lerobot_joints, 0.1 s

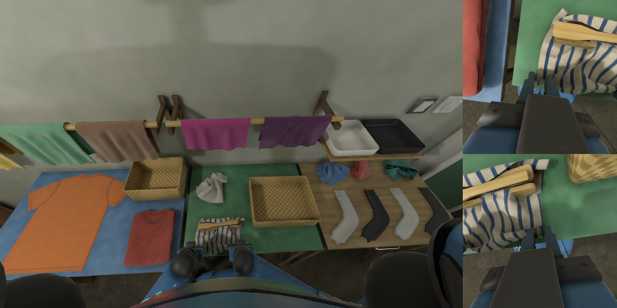R joints -57 -24 108 -19 -73 61, 270 -50 807, 38 0 -93, 0 -100 0, 24. L joints -32 -35 114 -13 -61 36, 271 148 807, 37 0 -93, 0 -100 0, 24. Torso joints 765. Base. Head -3 52. Camera 106 -4 1684, 62 -3 -78, -5 -100 0
{"right_j1.pos": -57.3, "right_j2.pos": -24.2, "right_j3.pos": 108.4, "right_j4.pos": -19.3, "right_j5.pos": -72.7, "right_j6.pos": 61.4, "right_grip.pos": 25, "left_j1.pos": -31.9, "left_j2.pos": -35.0, "left_j3.pos": 114.1, "left_j4.pos": -13.0, "left_j5.pos": -61.0, "left_j6.pos": 36.3, "left_grip.pos": 25, "t1.pos": 764.8, "forward.pos": 0.0, "left.pos": 0.0, "turn_left.pos": 0.0, "pan.pos": -3.0, "tilt.pos": 51.6}

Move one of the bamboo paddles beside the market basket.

{"right_j1.pos": -57.4, "right_j2.pos": -24.4, "right_j3.pos": 108.6, "right_j4.pos": -19.3, "right_j5.pos": -72.8, "right_j6.pos": 61.5, "right_grip.pos": 25, "left_j1.pos": -31.3, "left_j2.pos": -35.3, "left_j3.pos": 114.4, "left_j4.pos": -12.8, "left_j5.pos": -60.8, "left_j6.pos": 35.6, "left_grip.pos": 25, "t1.pos": 764.9, "forward.pos": -0.1, "left.pos": 0.0, "turn_left.pos": 0.0, "pan.pos": -3.0, "tilt.pos": 51.6}
